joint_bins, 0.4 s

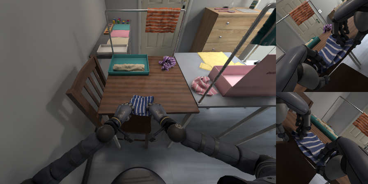R joints 14 46 -57 125 -23 -47 67, 462 -96 785, 49 19 -85, 80 30 52, 16, tips 15 34 123, 21 63 125, 4 66 124, -12 60 122, -27 62 109. L joints 10 29 -50 120 -13 -44 42, 467 11 784, 45 -26 -85, -75 41 -52, 27, tips 15 -26 124, 21 -68 126, 4 -68 126, -12 -68 121, -27 -70 109. Torso joints 637. Base. Head -4 48. Camera 128 -6 1346, 67 -5 -74, -7 -100 0

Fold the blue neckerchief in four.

133 130 127 131 138 124 123 81 128 121 129 128 134 129 128 132 129 128 135 128 128 135 128 133 129 127 130 136 120 125 91 128 131 128 128 126 128 128 125 127 128 125 128 128 125 128 128 128 128 128 128 128
